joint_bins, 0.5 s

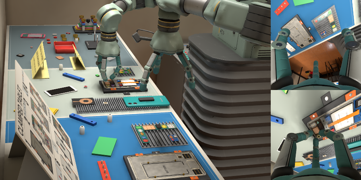R joints 81 42 -90 104 -130 103 88, 488 -208 51, 0 1 -100, -54 84 0, 20, tips 0 -18 146, 16 9 147, -15 9 146. L joints 114 55 -102 120 -110 110 -61, 409 262 221, 0 0 -100, 0 -100 0, 142, tips 0 82 147, 71 -41 147, -71 -41 147. Torso joints 356. Base. Camera 786 1410 696, -23 -89 -39, -97 22 6

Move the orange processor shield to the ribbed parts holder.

122 127 128 126 125 123 130 36 128 128 128 128 128 128 128 128 128 128 128 128 128 128 128 128 255 128 128 128 128 128 128 128 128 128 128 128 128 128
